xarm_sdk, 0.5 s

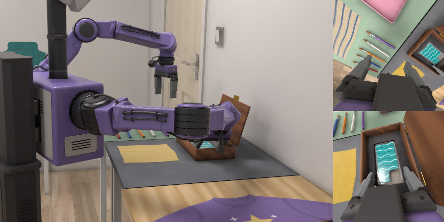R 545 -214 38, 28 65 -71, 92 -39 0, 83. L 566 88 182, 0 0 -100, 0 -100 0, 94. Base. Camera -530 -1329 508, 60 77 -22, 79 -61 3
right.set_servo_cartesian([544.8, -214.4, 37.5, -179.8, -45.2, 66.6])
right.set_gripper_position(747)
left.set_servo_cartesian([565.8, 87.8, 181.5, -180.0, 0.0, 0.0])
left.set_gripper_position(850)
base.move(0.0, 0.0, 0.0)

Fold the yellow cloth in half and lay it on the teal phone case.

right.set_servo_cartesian([511.6, -265.6, 93.1, -179.8, -29.3, 66.2])
left.set_servo_cartesian([527.1, 66.2, 150.1, -181.2, 0.9, 14.4])
left.set_gripper_position(606)
